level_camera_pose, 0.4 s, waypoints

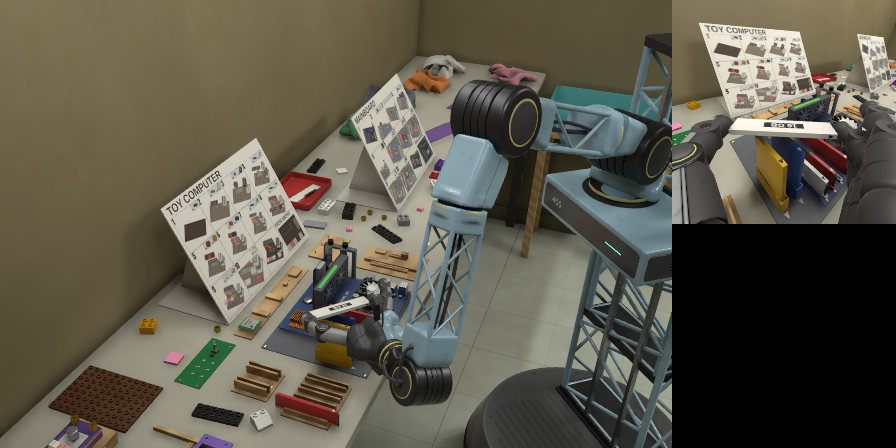R 26 894 1197, -47 11 87, 88 2 47, 128, tips 0 -77 176, 30 98 175, 0 74 179, -30 97 176. Camera 1015, 1 50 87, 100 -1 0
R507724549453511587588502547128t500500500i500500500m500500500r500500500

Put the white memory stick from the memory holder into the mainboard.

R508722555479551583597503522113t500510502m500485502
